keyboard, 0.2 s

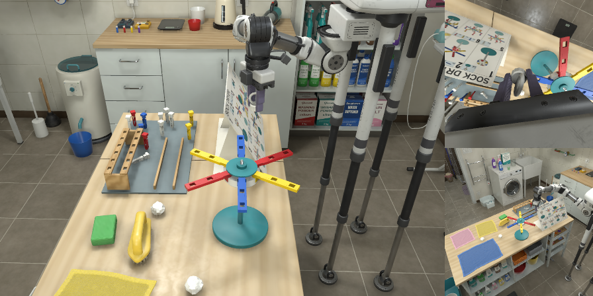R 93 552 1029, 0 100 0, 49 0 -87, 31. Base. Camera 1741, 0 57 82, 100 1 0

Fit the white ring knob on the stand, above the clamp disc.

> x31 B 4 35 0.1
